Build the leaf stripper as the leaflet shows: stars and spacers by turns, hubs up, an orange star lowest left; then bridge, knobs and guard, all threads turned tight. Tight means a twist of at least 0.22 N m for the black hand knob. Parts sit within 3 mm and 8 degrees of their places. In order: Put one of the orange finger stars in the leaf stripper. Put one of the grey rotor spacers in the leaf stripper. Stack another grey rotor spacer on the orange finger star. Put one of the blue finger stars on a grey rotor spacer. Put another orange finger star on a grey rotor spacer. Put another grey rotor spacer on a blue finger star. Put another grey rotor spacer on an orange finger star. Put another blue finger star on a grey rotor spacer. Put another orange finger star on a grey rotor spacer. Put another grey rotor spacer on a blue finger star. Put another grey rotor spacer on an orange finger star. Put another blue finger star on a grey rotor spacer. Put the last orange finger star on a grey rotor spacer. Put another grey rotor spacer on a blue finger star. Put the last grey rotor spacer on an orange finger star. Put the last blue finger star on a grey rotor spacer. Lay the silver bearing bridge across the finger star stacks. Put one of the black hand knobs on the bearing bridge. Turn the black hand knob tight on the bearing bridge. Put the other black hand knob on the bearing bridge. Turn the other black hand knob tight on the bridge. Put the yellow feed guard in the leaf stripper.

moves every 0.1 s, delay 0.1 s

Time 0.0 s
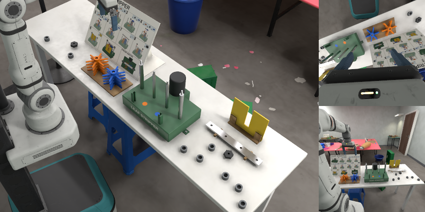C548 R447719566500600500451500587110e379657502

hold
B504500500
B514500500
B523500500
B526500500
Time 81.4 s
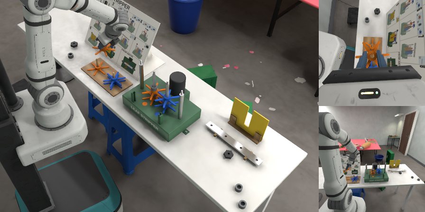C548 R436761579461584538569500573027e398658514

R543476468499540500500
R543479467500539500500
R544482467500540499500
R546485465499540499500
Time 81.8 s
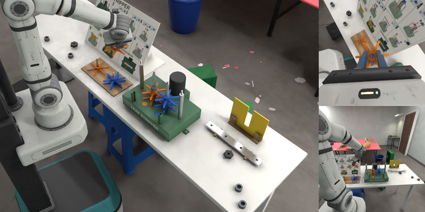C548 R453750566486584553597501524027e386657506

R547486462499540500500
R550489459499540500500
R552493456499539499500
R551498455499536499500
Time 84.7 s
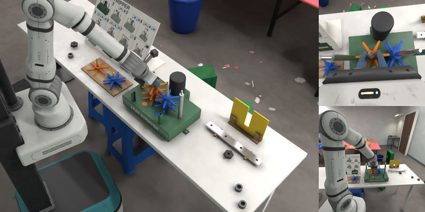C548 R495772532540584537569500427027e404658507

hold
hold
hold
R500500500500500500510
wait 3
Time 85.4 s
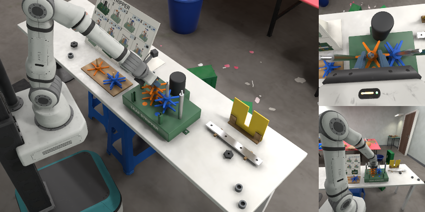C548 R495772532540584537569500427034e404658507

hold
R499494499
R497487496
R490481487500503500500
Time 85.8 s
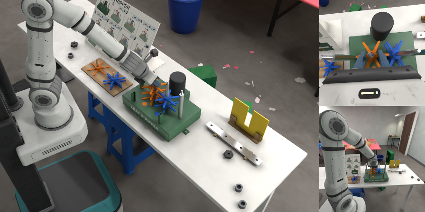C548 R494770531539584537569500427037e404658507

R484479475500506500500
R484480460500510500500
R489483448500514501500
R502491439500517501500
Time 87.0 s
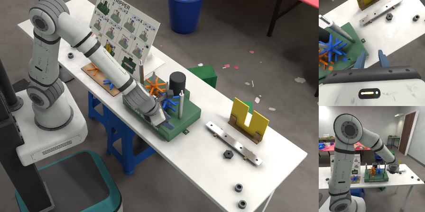C548 R512770472552584516528501404037e414661494

R549524456499505499509
R550524458500504499500
R551523459500504499500
R553523461
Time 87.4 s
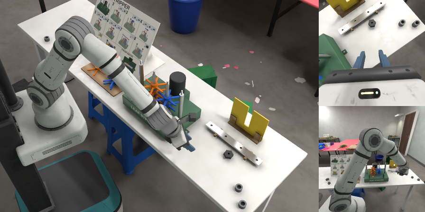C548 R532779454553584512521501402043e434671483

R554523462499502499500
R555522463499502499500
R556521465
R556519467500501500500
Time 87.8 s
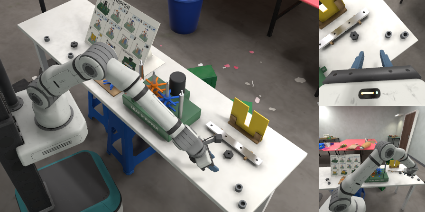C548 R553788439553584510519500402046e451688472

R554517470500501500500
R544513477
R533509485
R519504493
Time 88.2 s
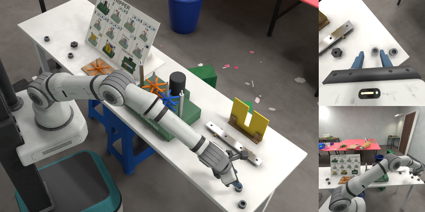C548 R573794427553584510518500402046e465710465

R508502498
R502500500
hold
hold
R500506500
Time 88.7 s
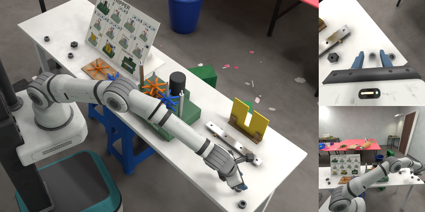C548 R576795426553584510518500402046e468717463

R500514500
R500520500
R500521500
R500516500
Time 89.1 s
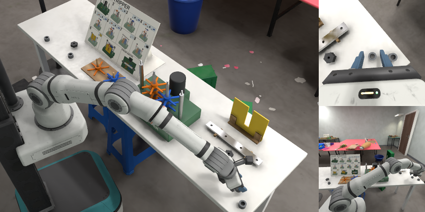C548 R577800426553584510518500402046e469719463

R500511500
hold
hold
R500500500500500499471
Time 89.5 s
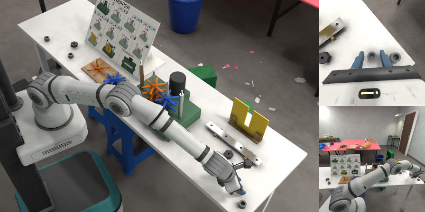C548 R577804426553584510518500402046e470721462

hold
hold
hold
hold
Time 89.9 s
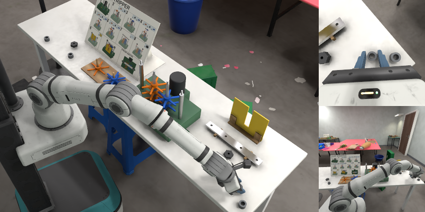C548 R577805426554584510518500402029e469721462

hold
hold
hold
R499489500
R497477502
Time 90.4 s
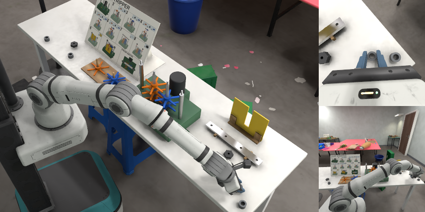C548 R577804426554584510518500402026e469721462

R488462509
R478455517
R468451525500498501500
R462454531500497501500
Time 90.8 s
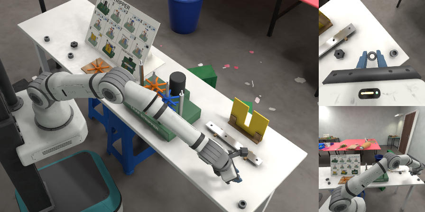C548 R570789431554583509518500402026e464708466

R459459536500496501500
R457462539500496500500
R456465541500495501500
R457467543501494501500
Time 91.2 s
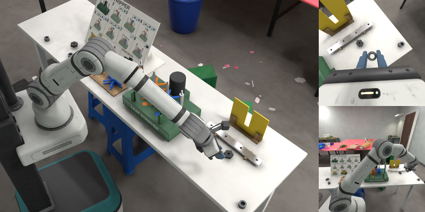C548 R553772446554583512523499403026e449685475

R458469546501492501500
R458471547500491500500
R459473549500490501500
R460475552500490501500
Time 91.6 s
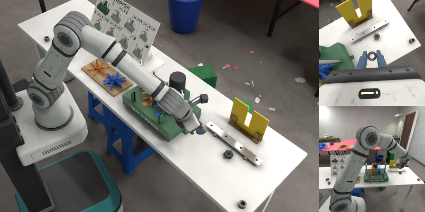C548 R536760464552583517533499406026e432670486

R462477554501489501500
R463479556501488500500
R466481559501486500500
R469484561500485501500
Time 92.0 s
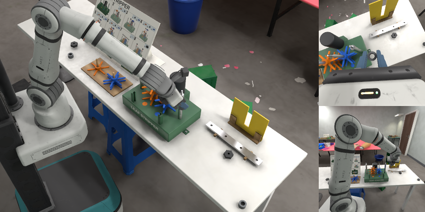C548 R520750486549584525547499412026e415661497

R474488561500485501500
R479492559501485501500
R486496547501488500500
R492498534500491500500
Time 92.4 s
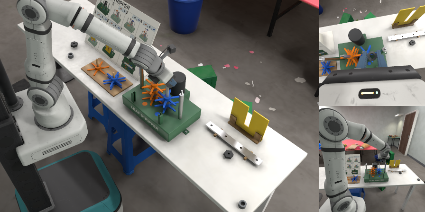C548 R510746511542584535564500423026e402658503

R496499518
hold
R501500500501499500500
hold
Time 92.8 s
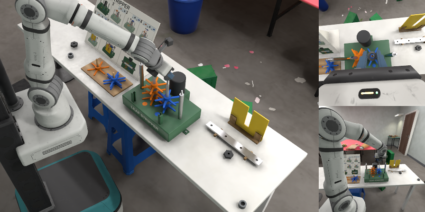C548 R508746517540584537568499427026e401658505

hold
R500503501
R500507501
R501511501
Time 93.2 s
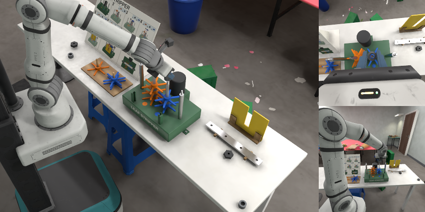C548 R508747517540584538569500427026e401658505

R501514501
R500517500499500500500
R499520500
R500526500
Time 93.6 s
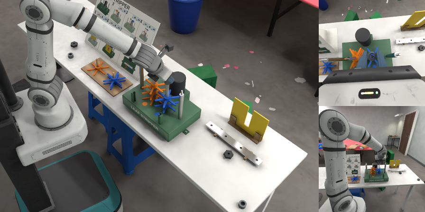C548 R508753517540584537569499427026e404658504

R500533500
R500537500
R500535500
R500526500
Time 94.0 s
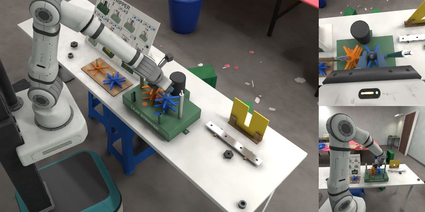C548 R508766517540584537569499427026e411660504

R500515500
R500505500
hold
hold
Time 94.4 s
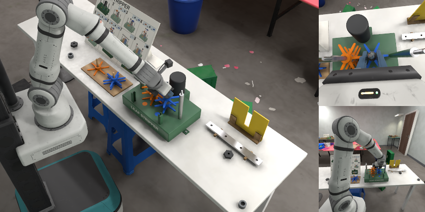C548 R508772517540584537569499427026e416661503

R500500500500500500510
R500500500500500500509
hold
hold
hold
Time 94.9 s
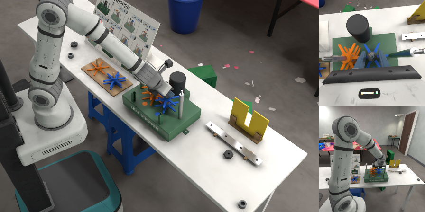C548 R508772517540584537569499427035e416661503

hold
R499495499
R498488498
R494477494500502501500
R487467488499504501500
R483466486498504502500
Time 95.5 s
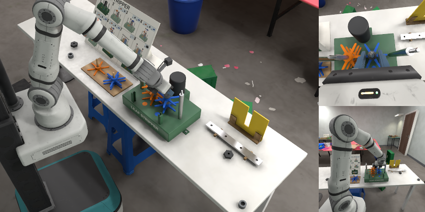C548 R508767516540584537568500427035e412660503

R482473490
R479485502499500502500
R469496517498496502500
R458504531497492503500
